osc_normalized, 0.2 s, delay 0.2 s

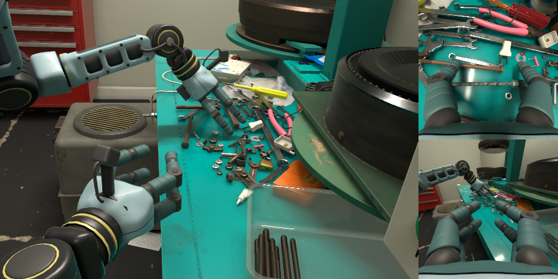R 296 126 115, 45 90 0, 90 -45 0, 23, tips 19 -20 131, 19 20 131, -19 20 131, -19 -20 131. L 461 489 27, 65 1 -76, 13 -99 10, 95, tips 19 57 133, 19 -54 133, -19 -75 126, -19 64 131. Camera 293 -324 398, 14 87 -47, 99 -13 6

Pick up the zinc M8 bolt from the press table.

[0.000, 0.000, 0.000, 0.000, 0.000, 0.000, 0.58, 0.000, 0.000, 0.000, 0.000, 0.000, 0.000, 0.000, 0.000, 0.000, 0.000, 0.000, 0.000, -0.022, -0.007, 0.003, 0.003, 0.001, -0.082, -0.71, 0.000, 0.000, 0.000, 0.000, 0.000, 0.000, 0.000, 0.000, 0.000, 0.000, 0.000, 0.000]
